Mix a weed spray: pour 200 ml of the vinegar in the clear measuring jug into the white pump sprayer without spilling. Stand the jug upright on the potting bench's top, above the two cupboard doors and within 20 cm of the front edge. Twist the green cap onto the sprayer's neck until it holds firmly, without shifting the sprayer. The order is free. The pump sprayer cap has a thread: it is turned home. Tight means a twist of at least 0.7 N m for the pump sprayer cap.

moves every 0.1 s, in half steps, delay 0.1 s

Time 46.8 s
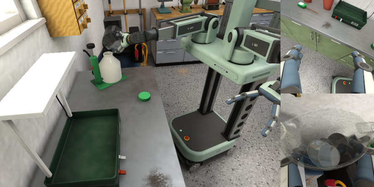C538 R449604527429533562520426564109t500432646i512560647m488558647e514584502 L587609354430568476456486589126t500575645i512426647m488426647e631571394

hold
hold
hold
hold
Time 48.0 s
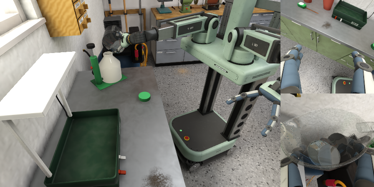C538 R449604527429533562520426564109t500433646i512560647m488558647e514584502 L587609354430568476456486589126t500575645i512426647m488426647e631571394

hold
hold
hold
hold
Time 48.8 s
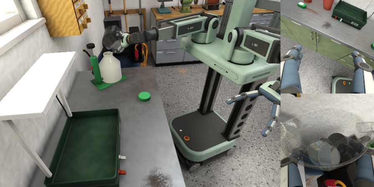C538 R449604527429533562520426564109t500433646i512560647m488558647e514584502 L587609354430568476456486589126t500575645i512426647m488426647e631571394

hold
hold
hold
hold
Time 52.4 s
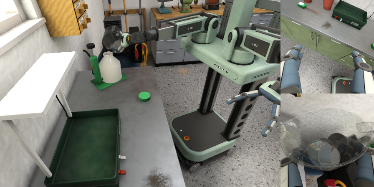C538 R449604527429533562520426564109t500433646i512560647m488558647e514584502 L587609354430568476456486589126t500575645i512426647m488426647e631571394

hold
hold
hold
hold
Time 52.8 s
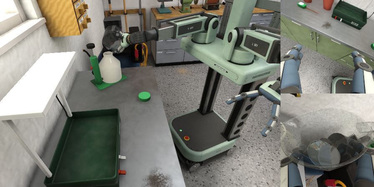C538 R449604527429533562520426564109t500433646i512560647m488558647e514584502 L587609354430568476456486589126t500575645i512426647m488426647e631571394

hold
hold
hold
R499498498504500499500
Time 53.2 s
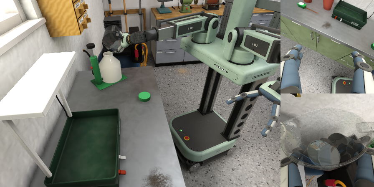C538 R449604527429533562520426564109t500433646i512560647m488558647e514584502 L587609354430568476456486589126t500575645i512426647m488426647e631571394

R498498492508500498500
R496498487513500496500
R494496483519500494500
R496494487521500493500
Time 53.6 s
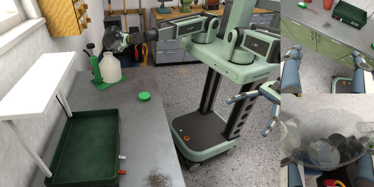C538 R449604526429532563520423561109t500433646i512560647m488558647e514584500 L587609354430568476456486589126t500575645i512426647m488426647e631571394

R497490490523500493500
R498488492521498493500
R498486494523500494500
R498484494523500493500m500468499
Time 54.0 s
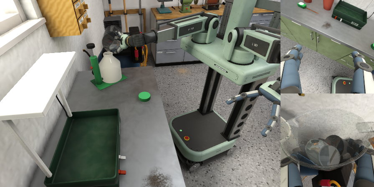C538 R448603524430527566516415551109t500433646i512560647m488558646e512586496 L587609354430568476456486589126t500575645i512426647m488426647e631571394

R498484494523500493500
R496484495521500493500
R498482494521500493500
R498484494519500494500
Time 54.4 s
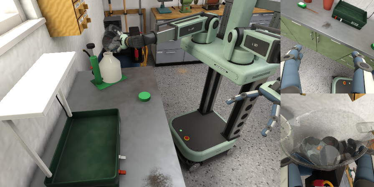C538 R448601523431521569513409540109t500433646i512560647m488558647e511587494 L587609354430568476456486589126t500575645i512426647m488426647e631571394

R498486494515500495500
R499490496511500496500
R499492498508500498500
R499492498508500499500
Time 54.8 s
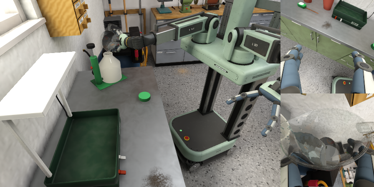C538 R448599522432518571511406534109t500433645i512560647m488558647e511587493 L587609354430568476456486589126t500575645i512426647m488426647e631571394

hold
R497494499506500498500
R497494499506500498500
hold
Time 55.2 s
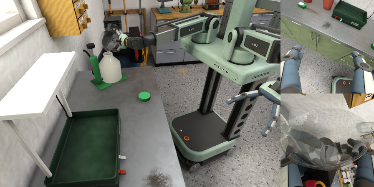C538 R448598522432515571510405530109t500433645i512560647m488558647e510588492 L587609354430568476456486589126t500575645i512426647m488426647e631571394

R499494498506500498500
hold
R499494498506500498500
hold
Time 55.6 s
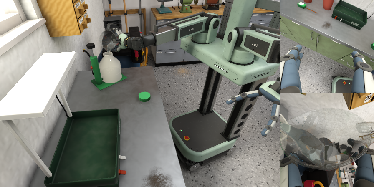C538 R448598522432514572509404528109t500433645i512560647m488558647e510588492 L587609354430568476456486589126t500575645i512426647m488426647e631571394

R500494500506500498500
R500494500
hold
hold
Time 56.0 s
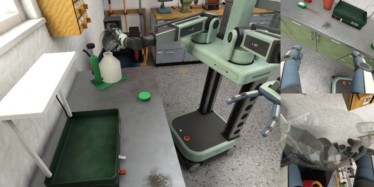C538 R448597521432513572508404525109t500433646i512560647m488558647e510588491 L587609354430568476456486589126t500575645i512426647m488426647e631571394

hold
hold
R501500502498500501500
R501504504492500502500
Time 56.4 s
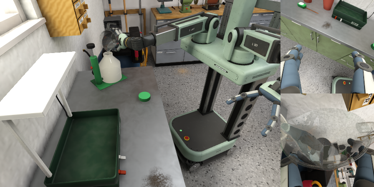C538 R448597521432513572508403525109t500433646i512560647m488558647e510588491 L587609354430568476456486589126t500575645i512426647m488426647e631571394

R502510506487500504500
R501514510477500507500
R502520512471500509500
R504522513466500511500
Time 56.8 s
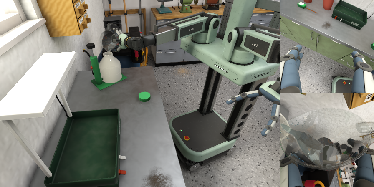C538 R448599522432517571510406532109t500433646i512560647m488558647e511587493 L587609354430568476456486589126t500575645i512426647m488426647e631571394

R504522513464500512500
R504520511464500512500
R504518511464500512500
R505512515468500511500
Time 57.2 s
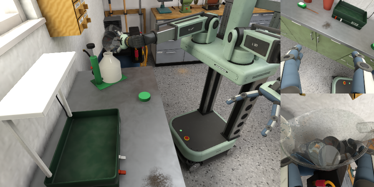C538 R448602524430525567515413548109t500433646i512560647m488558647e512586496 L587609354430568476456486589126t500575645i512426647m488426647e631571394

R506506519471500509500
R506500517479500507500
hold
R500498506
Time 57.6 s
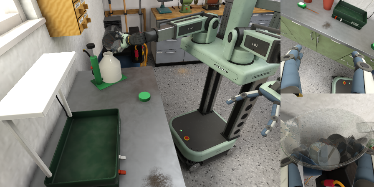C538 R449604526429532562520424562109t500433646i512560647m488558646e514584501 L587609354430568476456486589126t500575645i512426647m488426647e631571394

hold
hold
hold
hold
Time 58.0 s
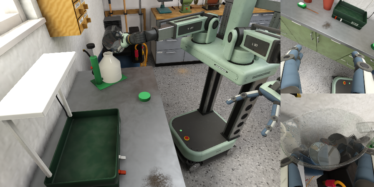C538 R449604527429533562520425563109t500433646i512560647m488558646e514584501 L587609354430568476456486589126t500575645i512426647m488426647e631571394

hold
hold
hold
hold
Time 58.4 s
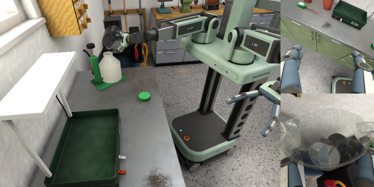C538 R449604527429533562520425563109t500433646i512560647m488558646e514584501 L587609354430568476456486589126t500575645i512426647m488426647e631571394

hold
hold
hold
hold
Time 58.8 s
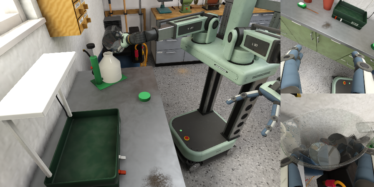C538 R449604527429533562520425563109t500433646i512560647m488558646e514584501 L587609354430568476456486589126t500575645i512426647m488426647e631571394

hold
hold
hold
R502498508492500502500
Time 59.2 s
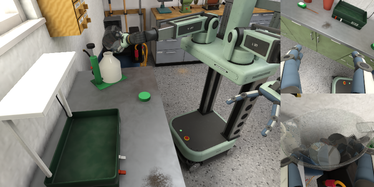C538 R449604527429533562520425563109t500433646i512560647m488558646e514584501 L587609354430568476456486589126t500575645i512426647m488426647e631571394

R506498513485500505500
R510496518477498507500
R514496517471498509500
R523492505469494508500
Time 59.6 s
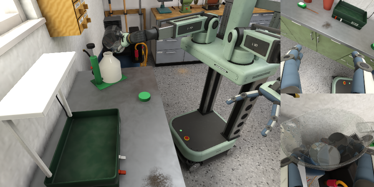C538 R450604528428535560522429567109t500433646i512560647m488558646e515583504 L587609354430568476456486589126t500575645i512426647m488426647e631571394

R532488489468492506500
R544482462472488503500
R553478438475484502500
R562476412480478498500
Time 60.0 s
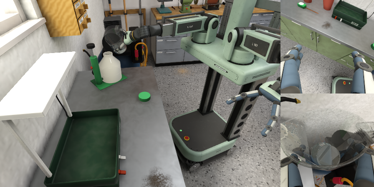C538 R454603527424542551521442579109t500433646i512560647m488558646e522579508 L587609354430568476456486589126t500575645i512426647m488426647e631571394

R565478397484474497500
R566482388485472494500
R565490384485472494500
R562496381485470494500
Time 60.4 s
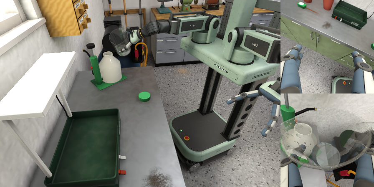C538 R465600510419548535509451587109t500433646i512560647m488558646e536573502 L587609354430568476456486589126t500575645i512426647m488426647e631571394

R560504380485470494500
R554510377485468494500
R553516378485468494500
R548520377485466494500
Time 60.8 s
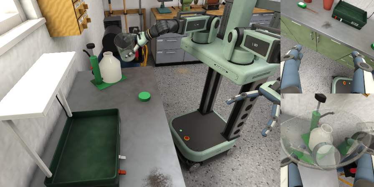C538 R474601490416552517493458591109t500433646i512560647m488558646e544572496 L587609354430568476456486589126t500575645i512426647m488426647e631571394

R546526376485466494500
R542532377485466494500
R537536376485466494500
R535538377485466494500
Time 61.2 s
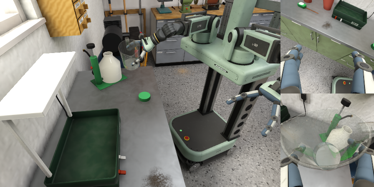C538 R480605473416555500477465591109t500433646i512560647m488558646e548574491 L587609354430568476456486589126t500575645i512426647m488426647e631571394

R533540376485466494500i500468499m500467499
R529542377485466494500
R527544377485466494500
R525544378484464495500
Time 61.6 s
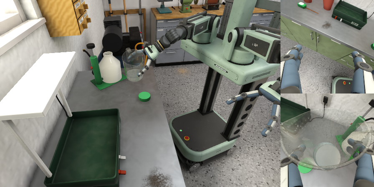C538 R486611453420556481460472588109t500433646i512560647m488558646e550578484 L587609354430568476456486589126t500575645i512426647m488426647e631571394

R525544376484464495500
R525544376484464495500
R525544376485466494500
R525542376485466494500
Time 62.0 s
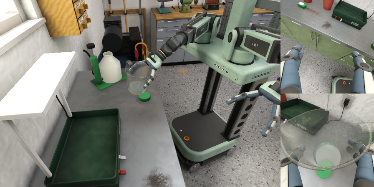C538 R490620430428556460442482579109t500433646i512560646m488558646e549586474 L587609354430568476456486589126t500575645i512426647m488426647e631571394

R522540375485466494500
R522536373485464492500
R522534373485464494500
R522530373485466494500
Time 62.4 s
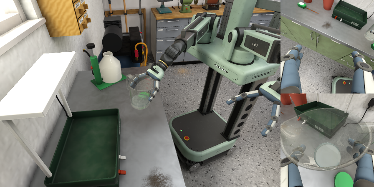C538 R494626410439555443428490568109t500433646i512560646m488558646e545591464 L587609354430568476456486589126t500575645i512426647m488426647e631571394

R522528375485466494500
R520526386485470494500
R516530402488474496500
R514532426491480497500
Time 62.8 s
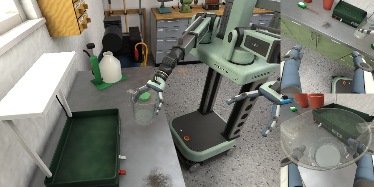C538 R498631392450552431418496557109t500433646i512560646m488558646e542596455 L587609354430568476456486589126t500575645i512426647m488426647e631571394

R510534446493486498500 L499498503
R507532468
R504528486
R501518496
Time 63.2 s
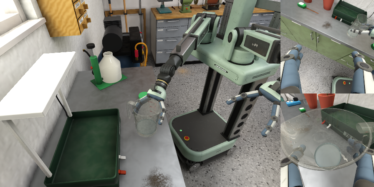C538 R500636382457550425413499549109t500433646i512560646m488558646e539602449 L587609354430568476456486589126t500575645i512426647m488426647e631571394

R500512500500498500500
R501506502
hold
hold
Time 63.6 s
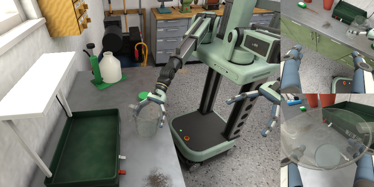C538 R500639381458550424412500548109t500433646i512560646m488558646e539604448 L587609354430568476456486589126t500575645i512426647m488426647e631571394

hold
hold
hold
hold
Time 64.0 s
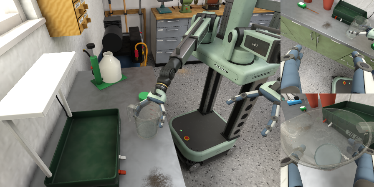C538 R500639381458550424412500548109t500433646i512560646m488558646e539604448 L587609354430568476456486589126t500575645i512426647m488426647e631571394

R498500501t500537502i500473501m500471501
Rt500515502i500489501m500488501
Rt500499500i500501500m500501500
Rt500497500i500503500m500503500
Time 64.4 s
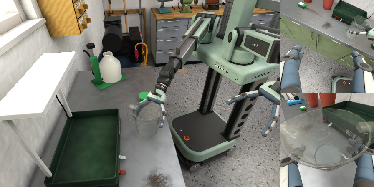C538 R500639381458550424412500548110t500432645i512560646m488559646e539604448 L587609354430568476456486589126t500575645i512426647m488426647e631571394

Rt500496500i500504500m500505500
Rt500494500i500511500m500512500
hold
Rt500499500i500506500m500507500
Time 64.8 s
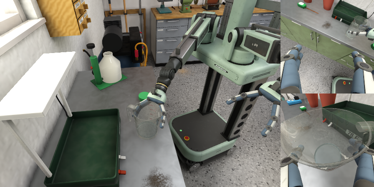C538 R500639381458550424412499548121t500427645i512566646m488565646e539605448 L587609354430568476456486589126t500575645i512426647m488426647e631571394

hold
hold
R501496502t500501500
R506492513
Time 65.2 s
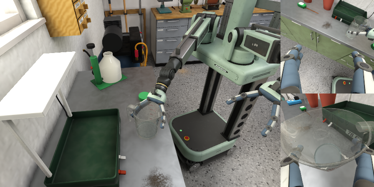C538 R500639381458550424412500548126t500426645i512572646m488572646e539605448 L587609354430568476456486589126t500575645i512426647m488426647e631571394

R513484525
R520474542
R526464555
R531460562
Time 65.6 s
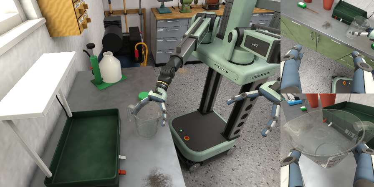C538 R502637384458550424412499548126t500427645i512572646m488572646e541602453 L587609354430568476456486589126t500575645i512426647m488426647e631571394

R533458563
R528464554
R523470543
R513482527
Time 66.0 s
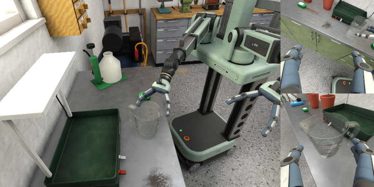C538 R507631394458550424412499548126t500427645i512572646m488572646e546597462 L587609354430568476456486589126t500575645i512426647m488426647e631571394

hold
hold
hold
R499498503
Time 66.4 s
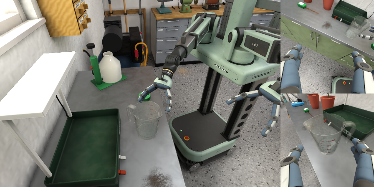C538 R509629396458550424412500548126t500427645i512572646m488572646e547596463 L587609354430568476456486589126t500575645i512426647m488426647e631571394

hold
hold
hold
hold
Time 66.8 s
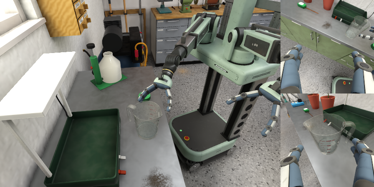C538 R508629396458550424412500548126t500427645i512572646m488572646e547596464 L587609354430568476456486589126t500575645i512426647m488426647e631571394

hold
hold
hold
hold
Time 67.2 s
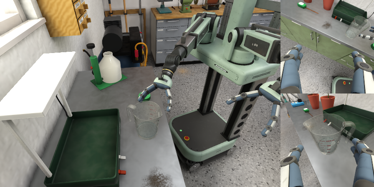C538 R508629396458550424412500548126t500427645i512572646m488572646e547596464 L587609354430568476456486589126t500575645i512426647m488426647e631571394

hold
hold
hold
hold
